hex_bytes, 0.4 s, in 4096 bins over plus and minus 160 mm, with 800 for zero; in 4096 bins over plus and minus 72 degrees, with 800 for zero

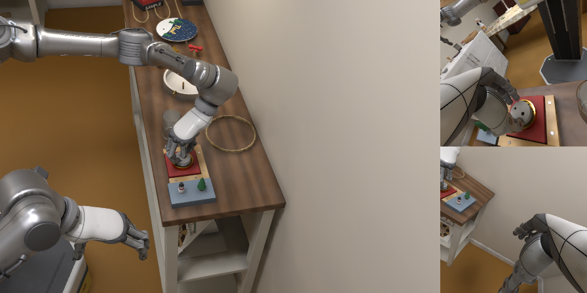R -154 791 449, 0 100 0, 98 0 19, 104, tips 9 -10 133, 25 112 135, 7 113 135, -11 113 131. L -30 928 834, 0 100 0, 71 0 70, 35, tips 14 -25 134, 26 -75 135, 7 -76 135, -11 -43 71. Camera 995, 6 73 68, 100 -8 0

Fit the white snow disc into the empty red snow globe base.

800800800800800800000800800800800800800800800800800800800800800800800800800C727FA7D87F1801811801800809801800800800
